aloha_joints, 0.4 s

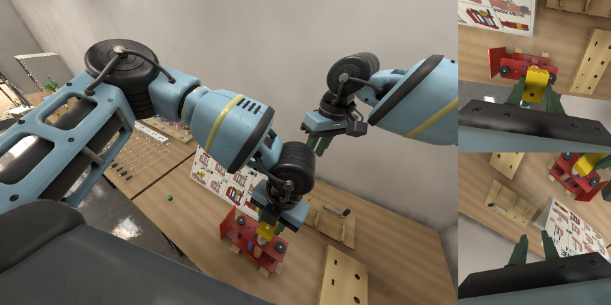R joints 114 21 -84 79 -84 100 -152, 529 -102 328, 1 1 -100, -51 86 1, 28. L joints 126 8 -110 111 -75 68 75, 338 -19 218, -1 1 -100, -36 -93 0, 37. Torso joints 485. Base. Camera 136 26 616, 72 24 -65, 31 -95 0
[2.202, 0.134, -1.917, 1.939, -1.304, 1.185, 1.314, 0.34, 1.983, 0.375, -1.462, 1.387, -1.464, 1.744, -2.645, 0.26, 0.485, 0.000, 0.000, 0.000]

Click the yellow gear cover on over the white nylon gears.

[2.196, 0.107, -1.924, 1.926, -1.313, 1.169, 1.399, 0.24, 1.983, 0.375, -1.462, 1.388, -1.464, 1.743, -2.645, 0.26, 0.485, 0.000, 0.000, 0.000]
